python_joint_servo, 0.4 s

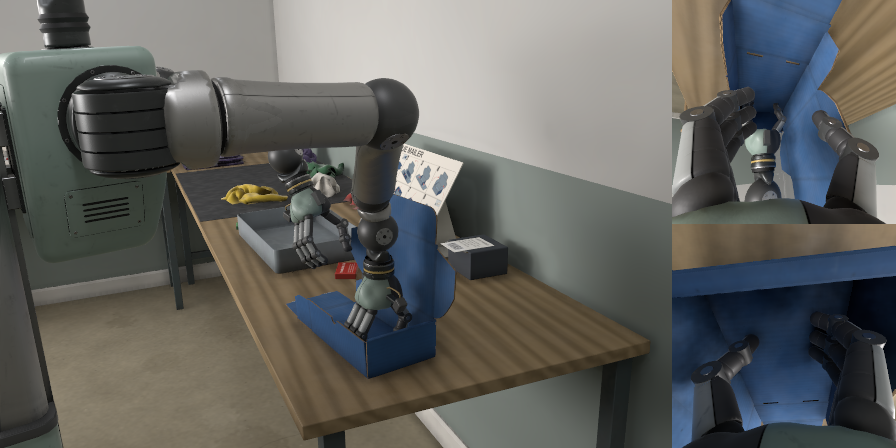R joints 90 4 -129 77 -52 8 -11, 532 -36 840, 0 0 -100, -100 5 0, 59, tips 0 -39 144, 23 37 146, 0 37 146, -23 37 146. L joints 90 53 -107 109 -45 1 -27, 536 154 978, 19 -44 -88, 98 19 12, 66, tips 0 43 145, 23 -41 146, 0 -41 147, -23 -41 147. Torso joints 824. Base. Camera -83 -971 1425, 47 83 -29, 86 -50 -5
right.servo_j([1.563, 0.072, -2.246, 1.350, -0.904, 0.135, -0.193])
right.gripper.move(0.059)
right.move_thumb(0.000, -0.039, 0.144)
right.move_index(0.023, 0.037, 0.146)
right.move_middle(0.000, 0.037, 0.146)
right.move_ring(-0.023, 0.037, 0.146)
left.servo_j([1.579, 0.933, -1.876, 1.905, -0.794, 0.018, -0.473])
left.gripper.move(0.066)
left.move_thumb(0.000, 0.043, 0.145)
left.move_index(0.023, -0.041, 0.146)
left.move_middle(0.000, -0.041, 0.147)
left.move_ring(-0.023, -0.041, 0.147)
torso.move(0.824)
base.move(0.000, 0.000, 0.000)

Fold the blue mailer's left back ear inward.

right.servo_j([1.540, 0.064, -2.257, 1.334, -0.889, 0.115, -0.194])
right.gripper.move(0.060)
right.move_thumb(0.000, -0.039, 0.145)
right.move_index(0.023, 0.037, 0.147)
right.move_middle(0.000, 0.038, 0.147)
right.move_ring(-0.023, 0.038, 0.147)
left.servo_j([1.526, 0.822, -1.874, 1.527, -0.764, 0.320, -0.695])
torso.move(0.822)
base.move(0.000, 0.000, 0.001)
